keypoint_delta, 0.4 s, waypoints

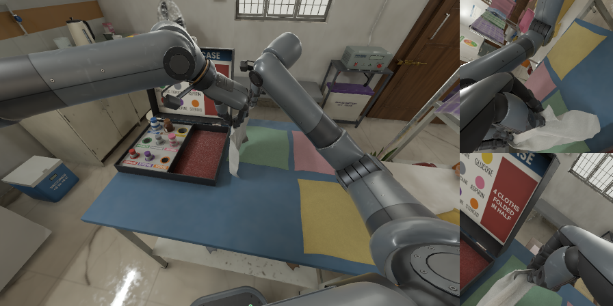R 83 315 572, -14 99 2, -1 -2 100, 0, tips 16 37 124, 24 48 124, 6 47 125, -14 43 56. L 8 271 382, 4 94 33, -100 2 8, 0, tips 17 -41 124, 24 -53 125, 6 -51 126, -14 -43 56. Base. Head -11 46. Camera 521, 0 72 70, 100 0 0

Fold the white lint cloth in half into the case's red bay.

R463499506500499500500499500t502520493i499493497m500492495r500500500 L462500505501499499501499499t502481492i499509497m500511494r500501501 B500500500
